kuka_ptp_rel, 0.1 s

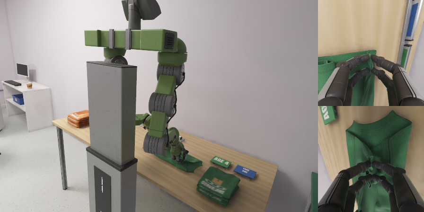R joints -20 -40 9 112 148 61 14, 334 -162 40, 53 -3 -85, -85 5 -53, 1, tips 19 -7 146, 18 10 145, -18 8 145, -18 -4 145. L joints -17 -32 29 87 155 60 1, 438 121 32, 53 -3 -85, 84 -5 53, 1, tips 18 6 146, 18 -11 145, -18 -9 145, -18 8 147. Torso joints 844. Base. Camera -673 -700 733, 77 57 -29, 61 -79 6

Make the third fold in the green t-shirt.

R: PTP_REL {A1 1.25, A2 0.26, A3 0.72, A4 0.00, A5 0.94, A6 2.59, A7 -3.02}
R: GRIP(41.4)
R: SET_thumb({thumb_x 0.0, thumb_y -6.5, thumb_z -0.5})
R: SET_index({index_x 0.0, index_y 3.4, index_z 0.7})
L: PTP_REL {A1 0.16, A2 0.60, A3 0.99, A4 -0.68, A5 -0.59, A6 3.74, A7 -1.89}
L: GRIP(42.5)
L: SET_thumb({thumb_x 0.0, thumb_y 4.7, thumb_z 0.0})
L: SET_index({index_x 0.0, index_y -2.9, index_z 0.0})
L: SET_middle({middle_x 0.0, middle_y -2.8, middle_z 0.2})
L: SET_ring({ring_x 0.0, ring_y 3.0, ring_z -0.2})
